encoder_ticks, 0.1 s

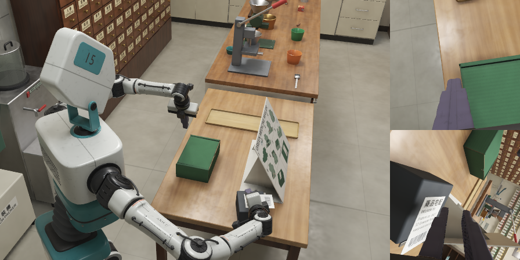R joints 53 73 -67 82 153 -47 -14, 564 -317 929, 51 77 -39, -2 46 89, 23. L joints 92 23 -85 80 67 -99 92, 599 172 968, 30 27 -92, 63 -78 -3, 0. Torso joints 341. Base. Camera -289 -1101 2033, 49 66 -58, 81 -58 2
2649,2878,1287,2976,3789,1515,1893,23,3091,2305,1078,2954,2809,921,3100,0,341,0,0,2048

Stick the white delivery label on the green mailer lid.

2542,2889,1402,2944,3782,1557,2038,23,3091,2307,1078,2958,2806,922,3102,0,340,0,0,2048
